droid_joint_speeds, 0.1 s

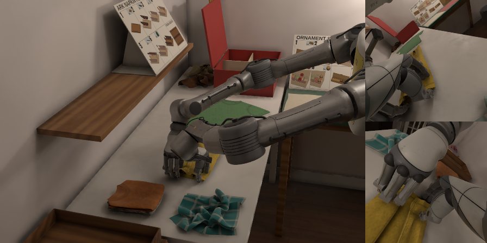R joints 68 12 -68 54 91 -54 -42, 705 90 17, -1 -5 -100, 7 100 -5, 38, tips 14 23 134, 25 77 135, 7 77 135, -11 78 131. L joints 66 47 -84 90 118 -39 -61, 611 99 19, 0 -11 -99, 7 99 -11, 37, tips 14 -24 134, 25 -78 135, 6 -78 135, -11 -78 131. Torso joints 735. Base. Camera 264 1345 888, 28 -85 -45, -95 -30 -4

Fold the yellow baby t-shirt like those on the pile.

[0.00, 0.00, 0.00, -0.01, 0.00, 0.00, -0.01, 0.65, -0.004, 0.013, -0.001, 0.000, 0.000, 0.000, 0.000, 0.000, 0.000, 0.000, 0.000, 0.000, -0.01, 0.00, 0.01, -0.01, 0.00, -0.01, -0.01, 0.64, 0.000, 0.000, 0.000, 0.000, 0.010, 0.000, 0.000, 0.000, 0.000, 0.000, 0.011, 0.000, -0.001, 0.000, 0.000, 0.00]
